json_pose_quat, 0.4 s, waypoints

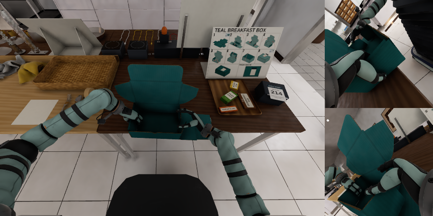R 413 -77 868, -1 100 -4, 100 1 9, 65, tips 15 3 106, 18 78 106, 5 82 105. L 422 143 809, 0 0 -100, 4 100 0, 17, tips 13 -26 103, 17 -55 104, 4 -57 104. Base. Head 0 47. Camera 139 1 1350, 57 0 -82, 0 -100 0
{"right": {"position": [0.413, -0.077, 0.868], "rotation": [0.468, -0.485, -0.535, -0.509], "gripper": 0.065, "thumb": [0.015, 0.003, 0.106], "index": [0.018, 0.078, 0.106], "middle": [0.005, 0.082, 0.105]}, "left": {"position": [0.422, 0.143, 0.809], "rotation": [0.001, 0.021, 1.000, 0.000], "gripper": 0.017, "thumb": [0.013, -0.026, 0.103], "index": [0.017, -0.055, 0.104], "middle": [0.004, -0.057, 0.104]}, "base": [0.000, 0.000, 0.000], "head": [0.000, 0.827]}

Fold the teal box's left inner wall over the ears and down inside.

{"right": {"position": [0.413, -0.077, 0.867], "rotation": [0.469, -0.485, -0.534, -0.509], "gripper": 0.070, "thumb": [0.013, -0.001, 0.105], "index": [0.018, 0.080, 0.106], "middle": [0.004, 0.082, 0.105]}, "left": {"position": [0.423, 0.144, 0.808], "gripper": 0.000, "thumb": [0.014, -0.038, 0.099], "index": [0.017, -0.045, 0.102], "middle": [0.004, -0.051, 0.103]}}
